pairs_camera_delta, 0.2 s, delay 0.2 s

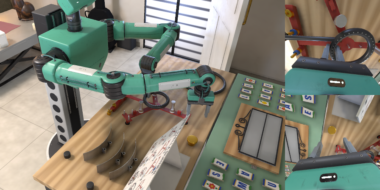R 251 87 1196, -3 79 61, -100 -5 2, 72. L 24 -2 1471, -3 78 62, 81 38 -44, 21. Base. Camera 1006, 3 -78 -62

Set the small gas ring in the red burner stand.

R: position x=+0 y=+0 z=+0 | L: position x=+1 y=+1 z=+1 rotation rx=-0.7 ry=+0.4 rz=+0.2 grip=-21 | base forward=+0 left=+0 turn_left=+0.0
